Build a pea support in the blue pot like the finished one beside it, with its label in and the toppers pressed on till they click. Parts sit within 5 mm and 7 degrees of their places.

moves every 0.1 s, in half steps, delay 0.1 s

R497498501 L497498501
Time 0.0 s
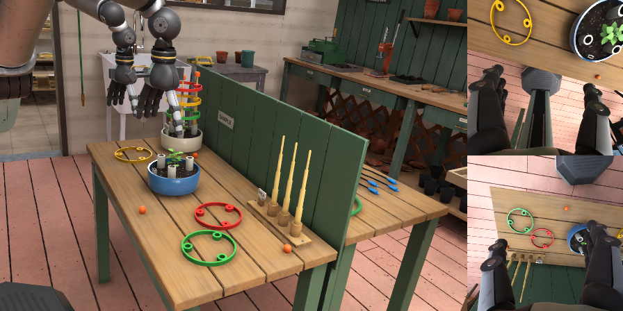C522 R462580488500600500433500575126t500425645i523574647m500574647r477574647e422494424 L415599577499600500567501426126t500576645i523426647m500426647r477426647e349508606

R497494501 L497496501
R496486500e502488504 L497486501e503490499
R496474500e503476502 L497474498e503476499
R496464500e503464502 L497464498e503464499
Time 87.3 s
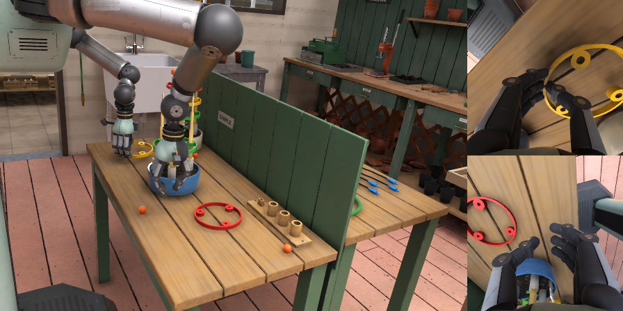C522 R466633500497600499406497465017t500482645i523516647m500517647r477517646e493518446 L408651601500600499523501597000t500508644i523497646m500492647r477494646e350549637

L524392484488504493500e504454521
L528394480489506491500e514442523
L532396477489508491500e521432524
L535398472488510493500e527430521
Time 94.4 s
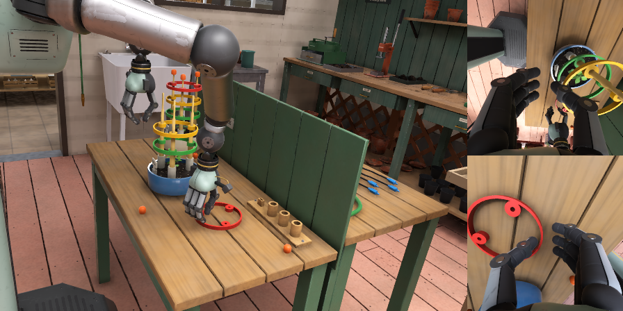C522 R492652498498600499440499420024t500478645i523520647m500520647r477520646e492527445 L432599553499600501584501554017t500518645i523483646m500483647r477483646e415490613

L499524602499496502500
L527528598499496502500
L544530597501494503500
L554528593501492503500
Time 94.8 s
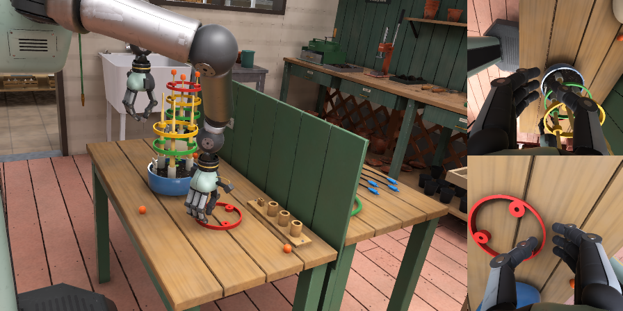C522 R492653499500600499441499419024t500478645i523520647m500520647r477520646e492527446 L430604574498600500583502556017t500518645i523483646m500483647r477483646e401492628

L558526591502492501500e488512512
L557524588500490500500e498510503
L557520583500488500500
L551516575500488500500
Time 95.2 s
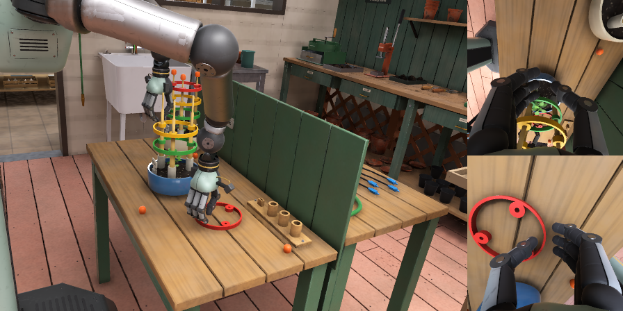C522 R493653499500600499441500419024t500478645i523520647m500520647r477520646e492527446 L443610594496600499579504561017t500518645i523483646m500483647r477483646e397495631

R498498499 L537510555503490499500
L521506538503490499500
L509502520
hold
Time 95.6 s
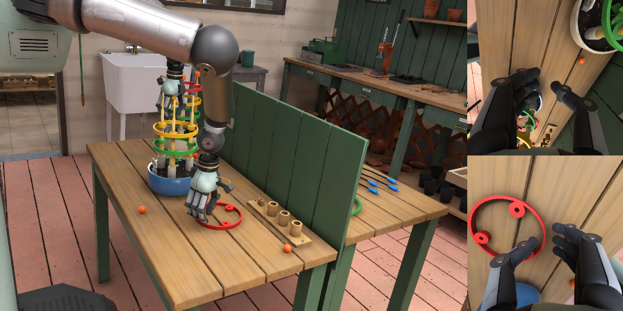C522 R493653499500600499441499419024t500478645i523520647m500520647r477520646e492527445 L451613607495600499574504567017t500518645i523483646m500483647r477483646e398497631

hold
hold
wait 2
R497498501
R496498502
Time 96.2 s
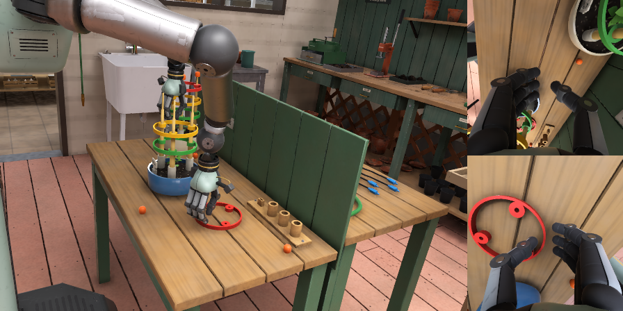C522 R493653498500600499441499419024t500478645i523520647m500520647r477520646e492527445 L452613608496600500573503568017t500518645i523483646m500483647r477483646e398498631

hold
hold
hold
R498514499500498500500t500503500i500497500m500497500r500497500
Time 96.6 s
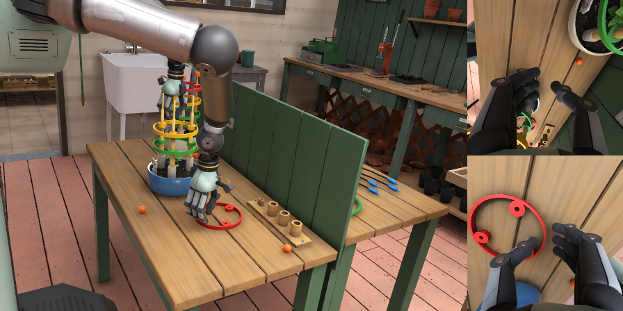C522 R492653499500600499441499419024t500478645i523520647m500520647r477520646e492527446 L452613608496600500573503568017t500518645i523483646m500483647r477483646e398498631

R498528499t500503500i500498500m500498500r500499500
R498532499t500501500i500499500m500499500
R497526501t500501500i500499500m500499500r500499500
R497516501t500506498i500496499m500496499r500497499
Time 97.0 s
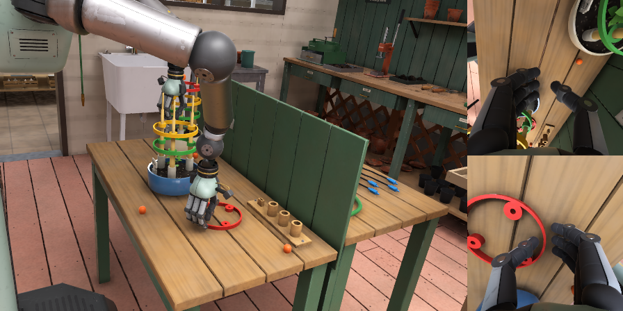C522 R492658499500600499442499419020t500481645i523518647m500518647r477518646e491530447 L452613608496600500573503568017t500518645i523483646m500483647r477483646e398498631

R498504499t500501500i500499500m500499500r500499500
Rt500503500i500499500m500499500r500499500
Rt500506498i500497499m500497499r500497499
Rt500501500i500498500m500498500r500498500
Rt500503501i500496501m500496501r500496501
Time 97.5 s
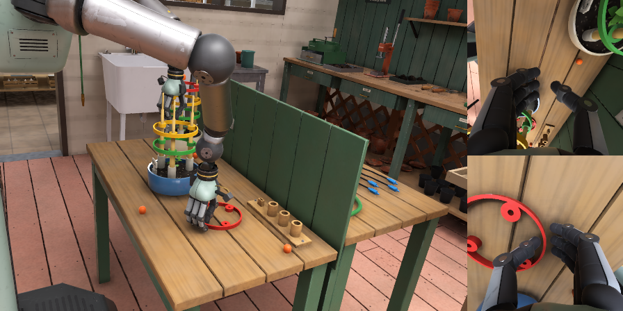C522 R492660499500600499442499419014t500484644i523516646m500516646r477516646e491532448 L452613608496600500573503568017t500518645i523483646m500483647r477483646e398498631

Ri500497501m500497501r500497501
Rt500503501i500495500m500495500r500496500
Rt500504501i500494500m500494500r500495500
Rt500505500i500494500m500494500r500495500
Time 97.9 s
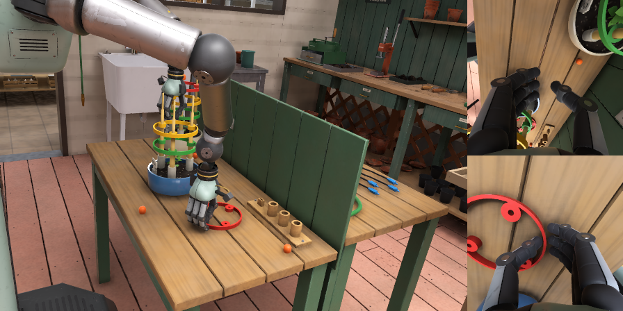C522 R492660499500600499442499419007t500487645i523512647m500512647r477512647e491532448 L452613608496600500573503568017t500518645i523483646m500483647r477483646e398498631

Rt500505500i500495500m500495500r500495500
Rt500501500i500496500m500499500r500495500
Rt500504498i500498499m500497498r500499499
Rt500509495i500496498m500494497r500497498
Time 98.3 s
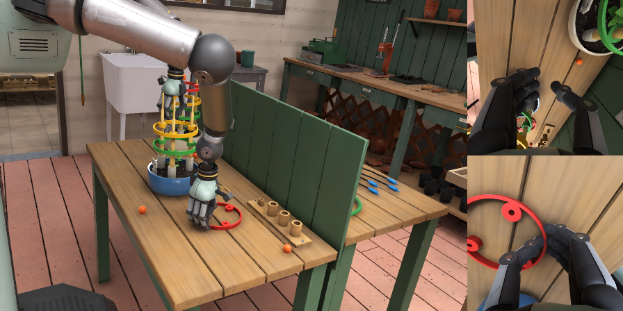C522 R492660499500600499442499419001t500490646i523506647m500508648r477507647e491532448 L452613608496600500573503568017t500518645i523483646m500483647r477483646e398498631

Rt500514493i500494497m500491496r500496497
hold
R497494501m500491496r500495498
R497480501500498500500m500490496
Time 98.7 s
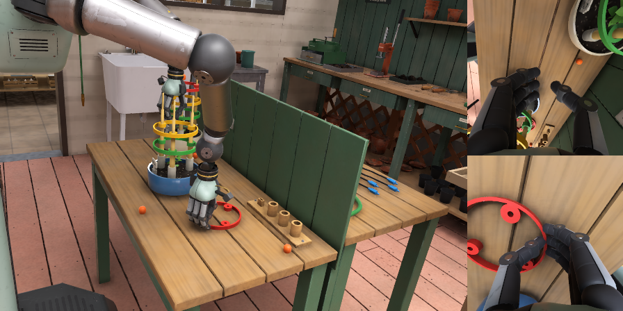C522 R492660499500600499442499419000t500492644i523505646m500508647r477506645e491532448 L452613608496600500573503568017t500518645i523483646m500483647r477483646e398498631

R500458500500492500500
R503434502502478501500
R509414505502464501500e505458473
R511400509504458500500
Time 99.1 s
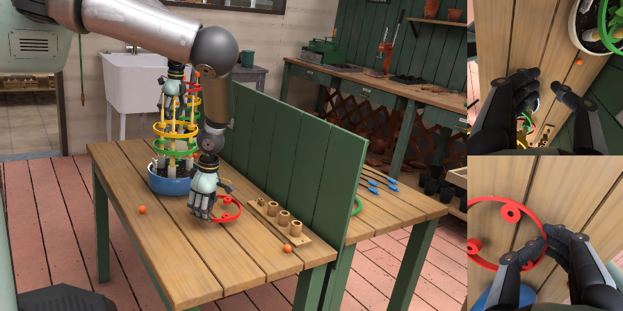C522 R493651499500600500449500414000t500492644i523505646m500508647r477505645e492526446 L452613608496600500573503568017t500518645i523483646m500483647r477483646e398498631

R513394513504456500500
R515394518505456503500
R514394523505456503500
R511396528505458503500
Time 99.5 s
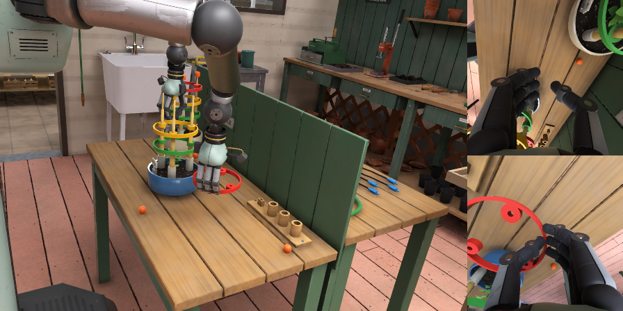C522 R496629502498600503479503402000t500492644i523505646m500508647r477505645e493514439 L452613608496600500573503568017t500518645i523483646m500483647r477483646e398498631

R508396533507456504500
R506402536510456503500e499444506
R505402543510456503500
R501404549510456503500
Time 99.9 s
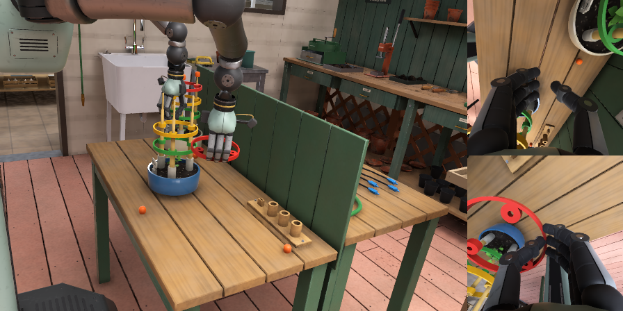C522 R499608509494600507511508401000t500492644i523505646m500508647r477505645e492502438 L452613608496600500573503568017t500518645i523483646m500483647r477483646e398498631

R497406556510454503500
R489414561509454505500
R483418567509454505500e498450555
R475426576510454503500e494448564
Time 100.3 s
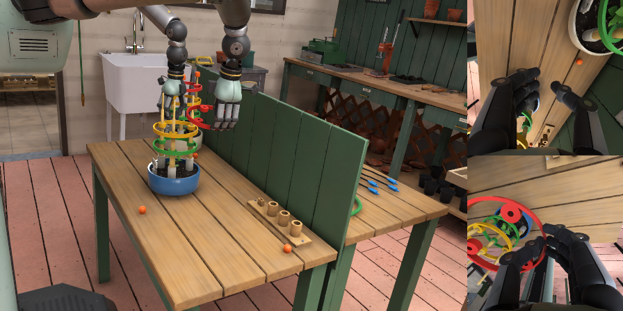C522 R498588521488599511543515411000t500492644i523505646m500508647r477505645e492492444 L452613608496600500573503568017t500518645i523483646m500483647r477483646e398498631

R465438577509456501500
R452450581504456498500
R441462579500460493500
R431482568493464484500
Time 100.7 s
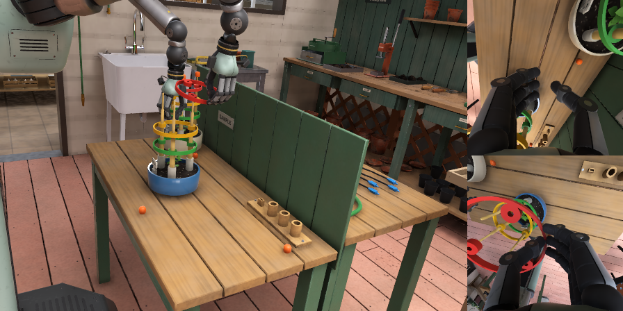C522 R492574538484598512570520432000t500492644i523505646m500508647r477505645e490482458 L452613608496600500573503568017t500518645i523483646m500483647r477483646e398498631

R431498552490470478500
R450508528489482479500
R474510512490492485500
R491510499495496490500
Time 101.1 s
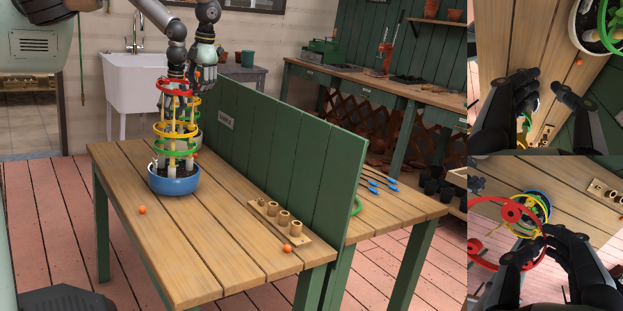C522 R479573550495600502585505448000t500492644i523505646m500508647r477505645e486477477 L451613608496600500573503568017t500518645i523483646m500483647r477483646e398498631

R498506496
R498502496
R497500498500500500500
hold
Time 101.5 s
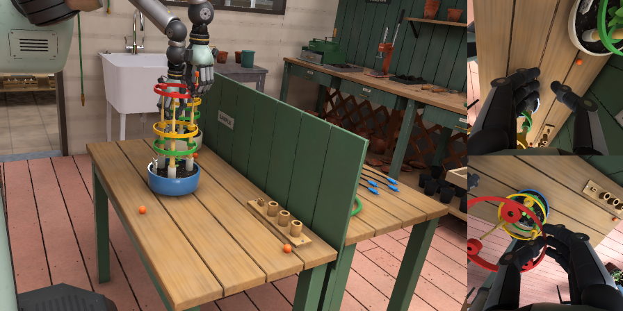C522 R478575550500600500586500450000t500492644i523505646m500508647r477505645e485476480 L452613608496600500573503568017t500518645i523483646m500483647r477483646e398498631

hold
hold
hold
hold
hold
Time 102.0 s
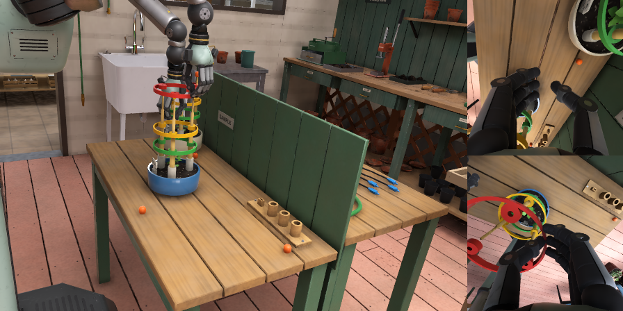C522 R478575550500600499586500450000t500492644i523505646m500508647r477505645e485476481 L451613608496600500573503568017t500518645i523483646m500483647r477483646e398498631

R498498496
R499498495
hold
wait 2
R498502499499502497500
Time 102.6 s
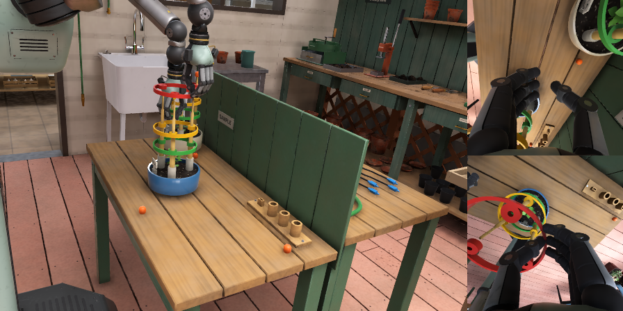C522 R478575550500600500586500450000t500492644i523505646m500508647r477505645e485476480 L451613608496600500573503568017t500518645i523483646m500483647r477483646e398498631

R498504499
R497506498499502497500
R497508498499502497500
R498510496m500489496r500496499
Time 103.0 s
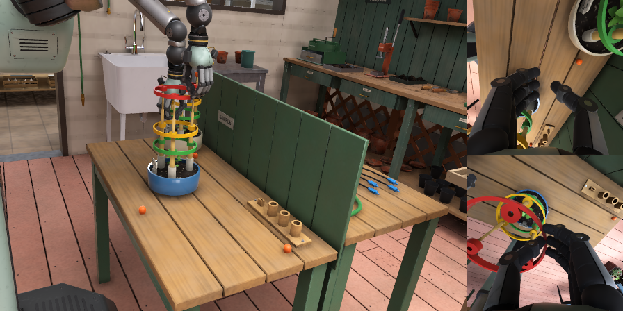C522 R477576550502600499586498449000t500492644i523505646m500508647r477505645e485477481 L451613608496600500573503568017t500518645i523483646m500483647r477483646e398498631

R499512497
R499514497501500498500
R498514499
hold
